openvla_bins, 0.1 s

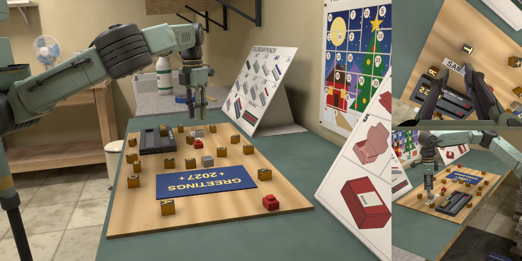R 0 -55 1031, 6 96 28, 65 18 -74, 34. Camera 1177, -7 -96 -28

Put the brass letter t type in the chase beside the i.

138 128 130 130 152 135 72
